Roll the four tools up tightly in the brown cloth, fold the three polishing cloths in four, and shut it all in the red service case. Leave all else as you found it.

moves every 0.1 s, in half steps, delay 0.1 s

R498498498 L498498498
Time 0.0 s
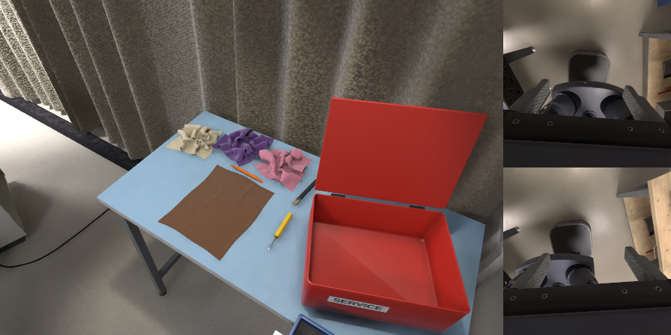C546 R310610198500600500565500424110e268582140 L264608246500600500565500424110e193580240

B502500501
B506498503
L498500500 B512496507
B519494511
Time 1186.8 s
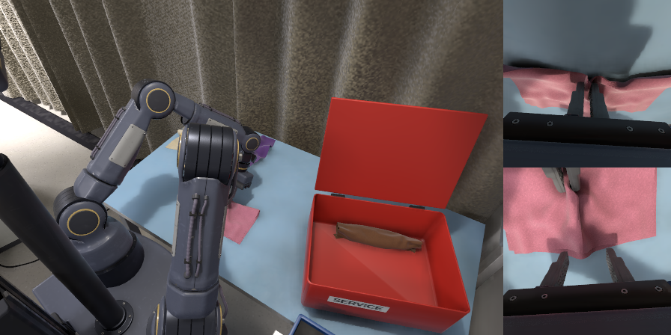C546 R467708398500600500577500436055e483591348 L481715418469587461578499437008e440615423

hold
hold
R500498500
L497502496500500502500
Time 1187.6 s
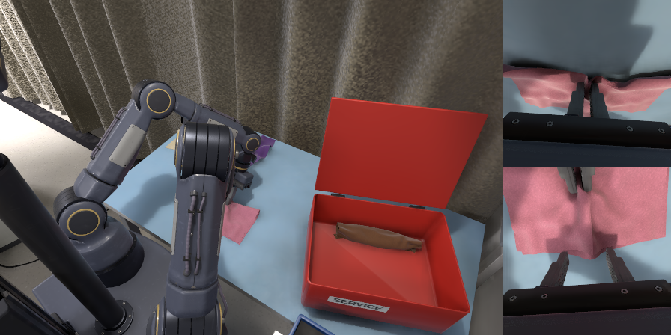C546 R466708400500600500577500437055e483592349 L480715418469587461578500437008e440616423

R508516501500496500500
R509520503500494500500
R509520503
R504518501
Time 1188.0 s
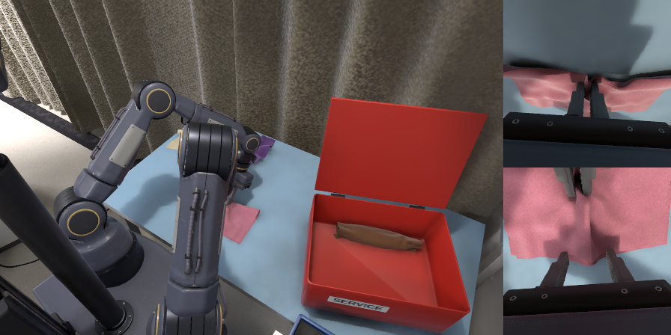C546 R468712400500600500579500439055e484594352 L480715418469587461578500437008e440616423

R502516500502498500500
R500514498
R500510498
R500506498
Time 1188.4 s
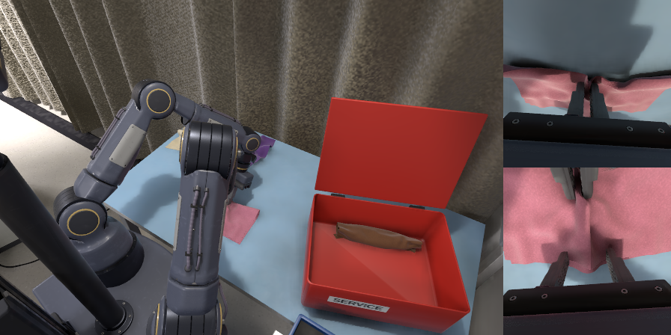C546 R468715401500600500580500440055e483595354 L480715418469587461578500437008e440616423

R500504498
hold
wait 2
R500500498
R500502498
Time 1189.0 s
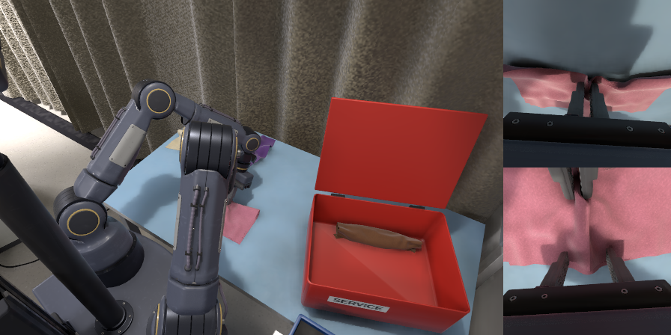C546 R468716401500600500580500440055e483596354 L480715418469587461578500437008e440616423

R500504498
R500504498
R500504498
R500504498
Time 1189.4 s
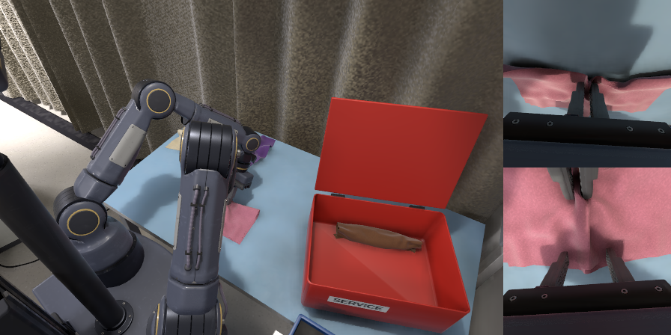C546 R468717401500600500580500440055e483596354 L480715418469587461578500437008e440616423

hold
R500504498
hold
hold
R500504498500500500496
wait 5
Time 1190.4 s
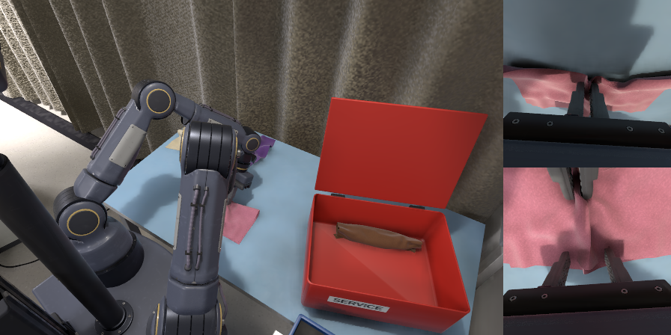C546 R468717401500600500580500440051e483596355 L480715418469587461578500437008e440616423

R500502498500500500495
hold
R500504498
hold
R500504498500500500496
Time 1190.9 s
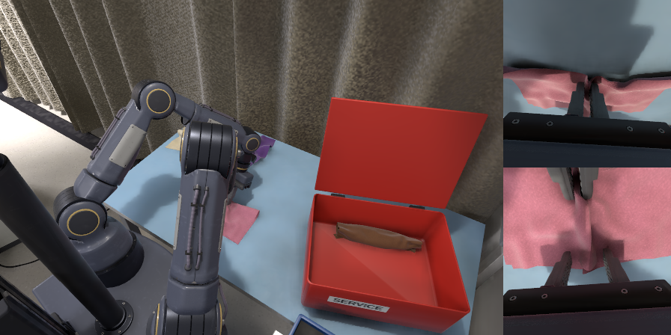C546 R468717401500600500580500440046e483596355 L480715418469587461578500437008e440616423

L500500498500500500497
hold
hold
L498502498
hold
hold
R500502498
hold
R500504498
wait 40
R500504498500500500495
hold
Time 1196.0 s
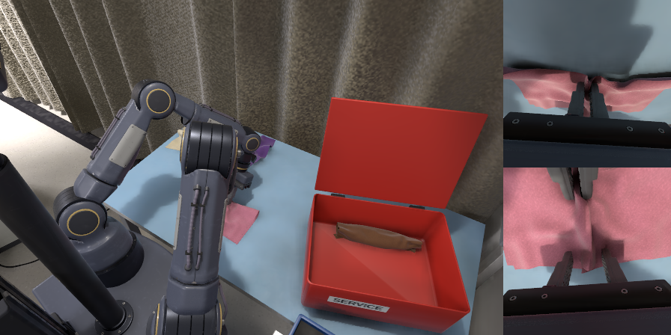C546 R468717401500600500580500440042e483596355 L480715418469587461578500437008e440616423

hold
hold
R500504498500500500495
hold
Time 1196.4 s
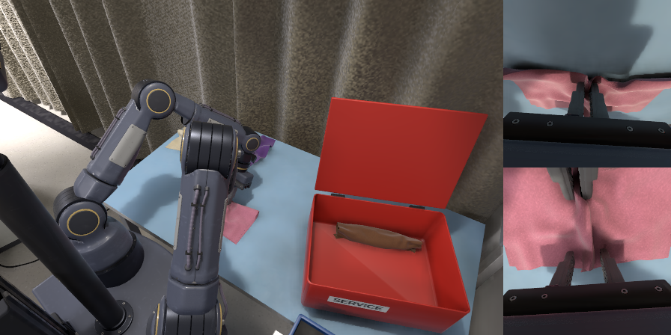C546 R468717401500600500580500440033e483596355 L480715418469587461578500437008e440616423

hold
hold
R498504498500500500495
hold
hold
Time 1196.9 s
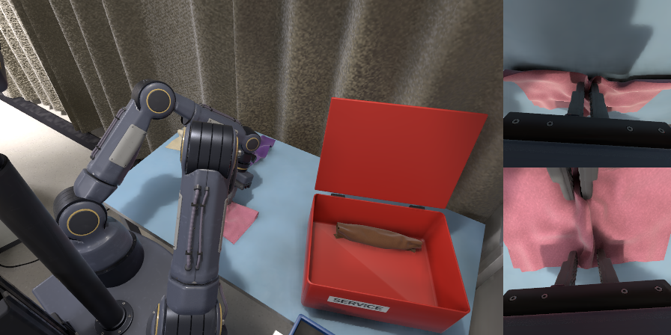C546 R468717401500600500580500440028e483596355 L481715418469587461578500437008e440616423

hold
R500504498500500500495
hold
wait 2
R500502498500500500495
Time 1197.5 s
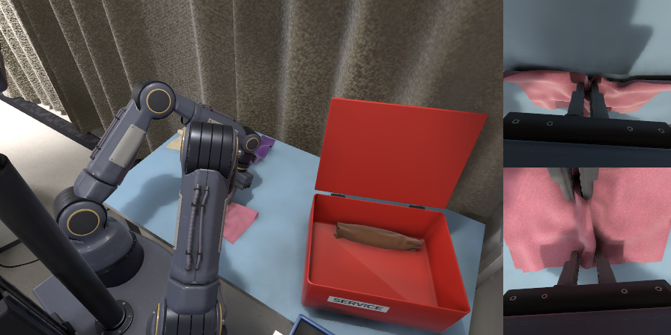C546 R468717401500600500580500440023e484596355 L480715418469587461578500437008e440616423

hold
R500504498
hold
R500504498500500500495
hold
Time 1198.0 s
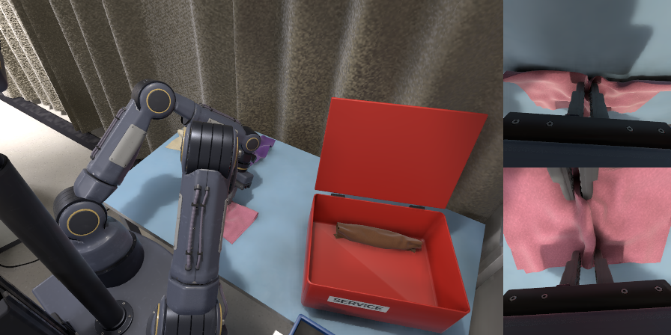C546 R468717401500600500580500440019e484596355 L480715418469587461578500437008e440616423

hold
hold
R500504498500502500495
hold
hold
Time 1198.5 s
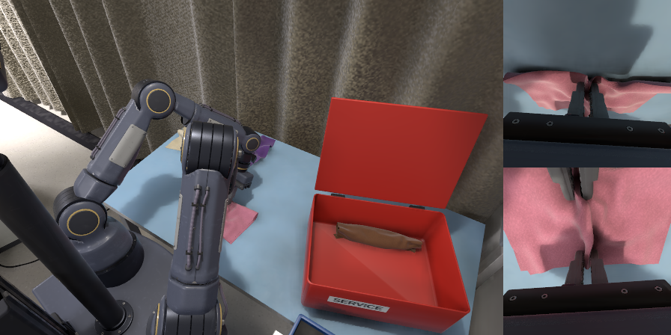C546 R468717401499600500580500440009e484596355 L480715418469587461578500437008e440616423

hold
R499504496500500498497
hold
R498504498500500500503
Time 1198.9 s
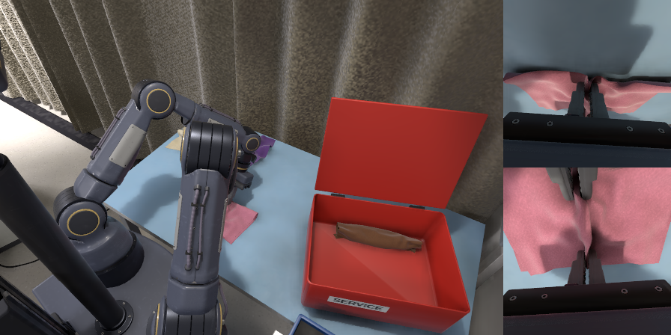C546 R468717401500600500580500439005e483596355 L480715418469587461578500437008e440616423

hold
R499504496500500500497
hold
hold
hold
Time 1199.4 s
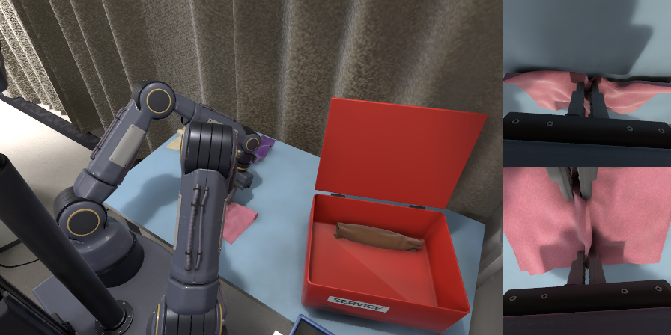C546 R468717401500600500579500439006e483596355 L480715418469587461578500437008e440616423

hold
hold
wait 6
R500500498 L498498498
R500496498 L498494498
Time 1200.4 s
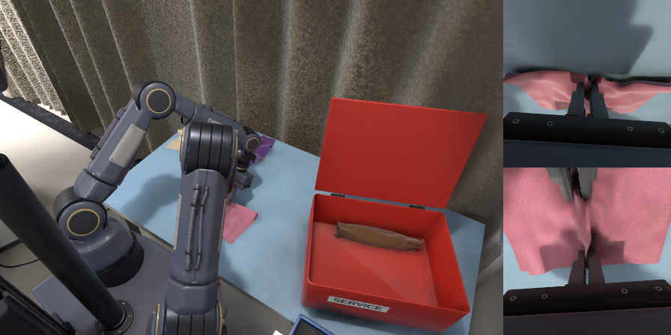C546 R468717401500600500580500439004e483596355 L480715418469587461578500437008e440616423

R498490498500498500500 L499488496
R498480498 L499482496500500500497
R498472498 L500474498500498500500
R500468498 L500470498
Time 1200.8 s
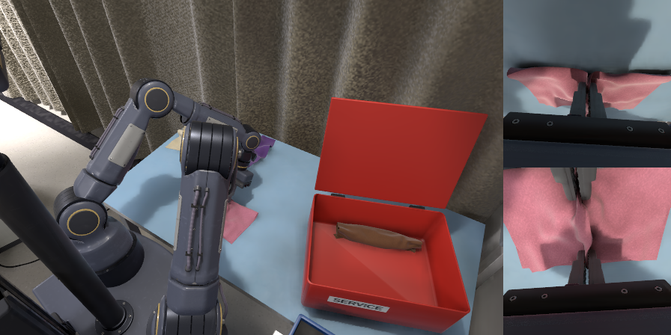C546 R468713401500600500580500440004e484595352 L480712418469587461578500437004e439614422

R500468498 L500468498500498500500
R500468498 L500468498
R498466498 L500466498
R498464498 L500464498
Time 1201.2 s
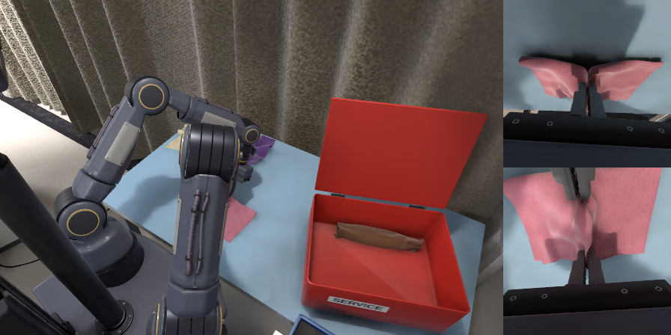C546 R468708401500600500580500440004e484593349 L480706418469587461578500438003e437611422

R500462498 L500462498500498500500
R500460498500498500500 L498462498
R500460498 L500460498
R500458498 L500458498
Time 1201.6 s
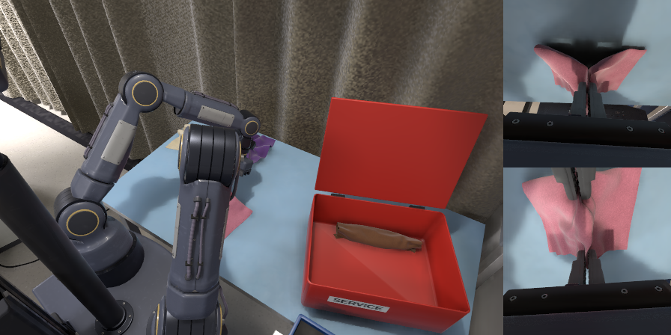C546 R468699401500600500581500441004e485589343 L480698418469587460579500439003e434607420

R500460498 L500458498
R500458498 L500458498
R501458496500498500500 L501456496500498500500
R505456493500496500500 L501454496500496500500
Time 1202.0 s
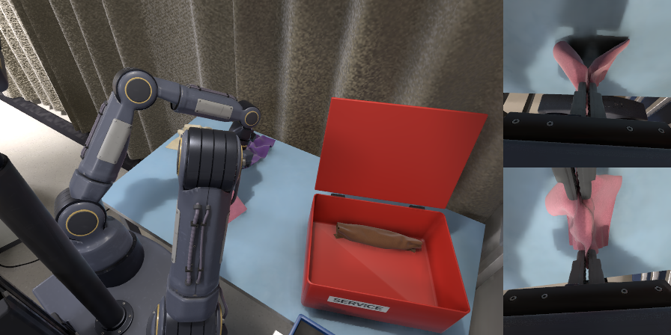C546 R468690400500600500581500441004e486587338 L481689418470587460579500439003e431604418

R508456490500494500500 L503456493500494502500
R510454490500492500500 L505454493500490502500
R512454490500490500500 L507454493500490500500
R512454488500490500500 L505454493500490500500
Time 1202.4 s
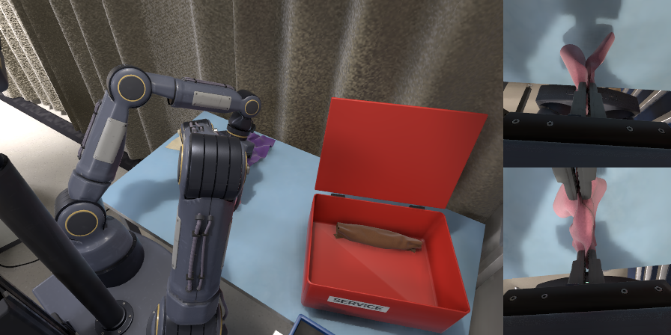C546 R471681399500600500584500446004e488585332 L482680417472587459583500444003e429601416

R510458490500490500500 L505458493500490500500
R508464490500492498500 L505464493500492500500
R507476493500494498500 L503476495500494500500
R503484495500496500500 L501484496
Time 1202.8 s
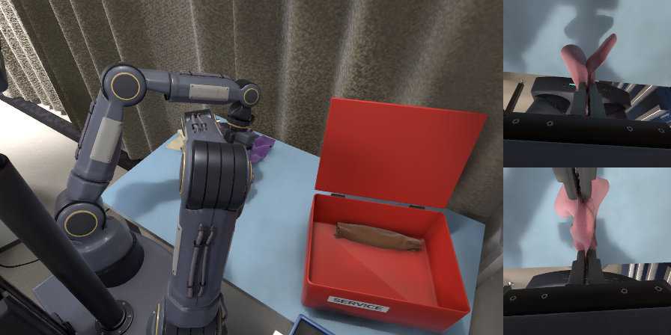C546 R473674397500600500587500451004e489584327 L483672416474587457586500449003e428599414

L500490498500498500500
R500496498 L500496498
hold
hold
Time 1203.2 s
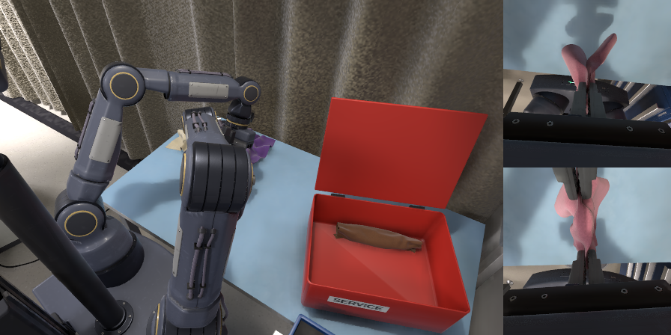C546 R473673397500600500587500451004e490584326 L483671416474587457586500449003e428599414

hold
hold
hold
hold
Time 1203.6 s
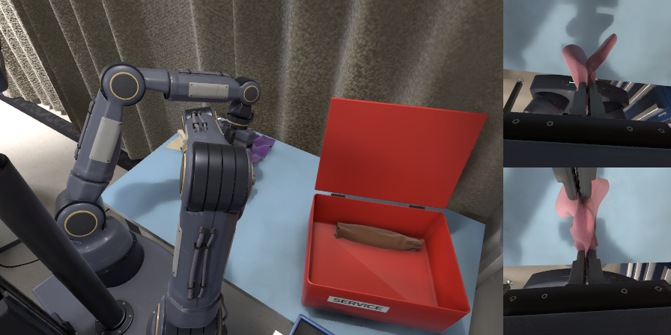C546 R473673397500600500587500451004e490584326 L483672416474587457586500449003e428599414

hold
hold
hold
hold
hold
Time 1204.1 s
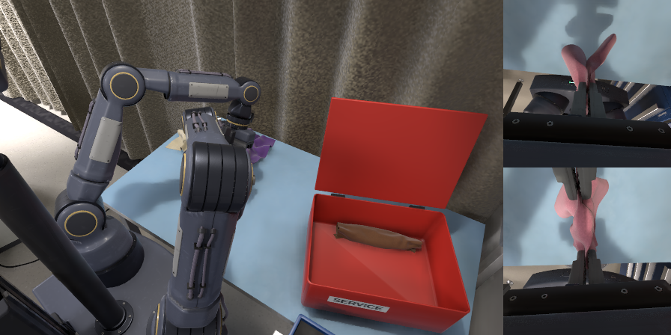C546 R473673397500600500587500451004e490584326 L483672416474587457586500449003e428599414

hold
hold
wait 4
R497498496 L500498500
R497498494 L500498502502500498500
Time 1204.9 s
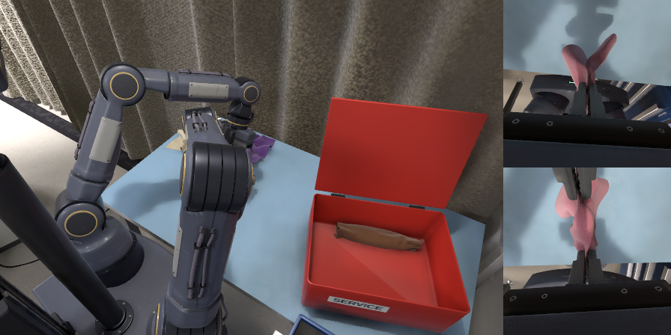C546 R473673397500600500587500451004e490583326 L483672416474587457586500449003e428599414

R497498494 L500498502504500497500
R497498494 L500498502506498497500
R497498492 L502498502
R497498492 L502498502504500497500
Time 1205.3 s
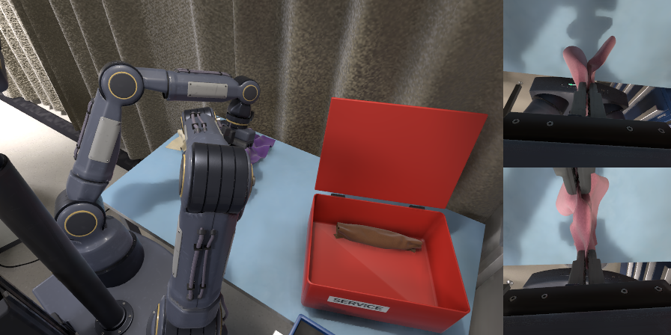C546 R473672396500600500587500451004e490583326 L483671416476588459587500450003e427598413

R500500498 L498498498500500500500
L498498498502500500500
hold
hold
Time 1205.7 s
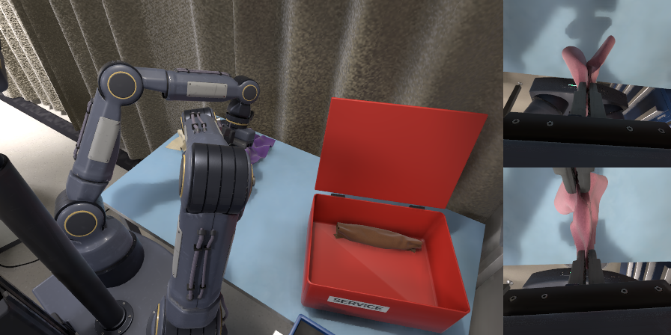C546 R473673396500600500587500451004e490583326 L483671416476588460586500450003e427598413

hold
hold
hold
hold
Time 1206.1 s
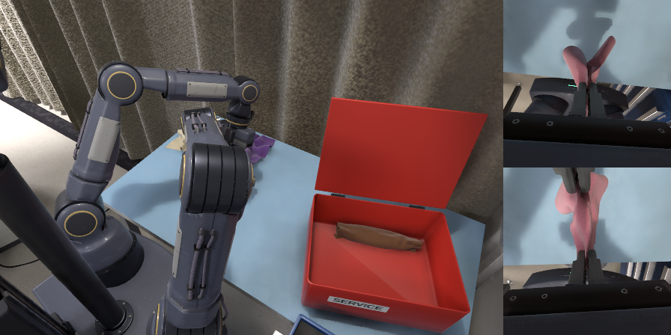C546 R473673396500600500587500451004e490583326 L483671416476588460586500450003e427598413

R498498498
hold
R499498496 L502498498502498498500
R505494493498496500500 L503494495502496498500
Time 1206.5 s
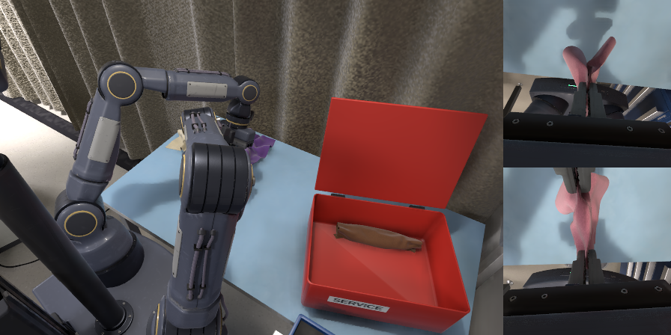C546 R473672396500600500587500451004e490583326 L484671416477589460587500450003e427598413

R512486490498492500500 L507486491502492498500
R520478484500488500500 L510478486500488500500
R529472479500482500500 L515470481500482500500
R536464473500478500500 L519464478500478500500
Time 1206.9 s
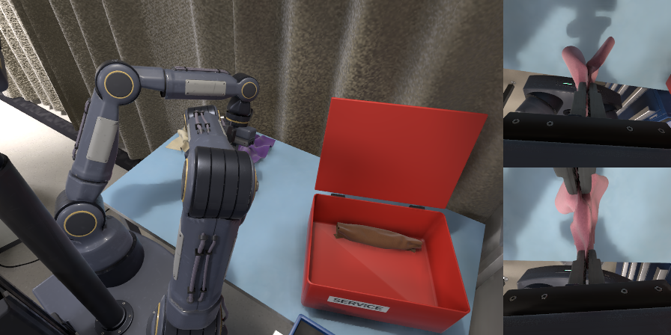C546 R477669394500600500591500459004e492583322 L486668414480589458590500457003e426597412

R542458470500474500500 L522458476500474500500
R545456468500472500500 L524456474500474498500
R547456465498472500500 L525456471500472498500
R547458467498472500500 L525458471500472500500
